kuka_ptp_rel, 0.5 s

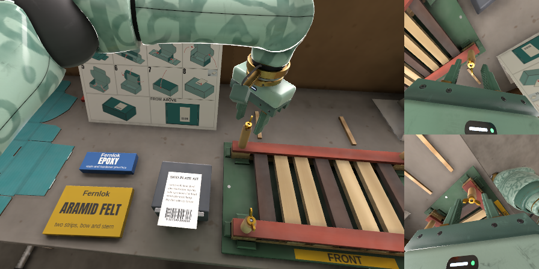R joints 99 115 -88 132 125 -108 -11, 268 -484 937, 1 0 -100, -89 46 -1, 46. L joints 111 -3 -96 79 134 -104 65, 471 -77 969, 0 1 -100, 74 68 1, 46. Torso joints 264. Base. Head 5 52. Camera 173 6 1291, 61 5 -79, 9 -100 0

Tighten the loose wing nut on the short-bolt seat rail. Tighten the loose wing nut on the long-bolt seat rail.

R: PTP_REL {A1 -2.95, A2 -0.05, A3 2.04, A4 -0.05, A5 -0.33, A6 1.80, A7 10.11}
R: GRIP(0.3)
L: PTP_REL {A1 -1.90, A2 0.16, A3 2.31, A4 0.03, A5 -1.30, A6 -2.86, A7 -9.33}
L: GRIP(0.0)
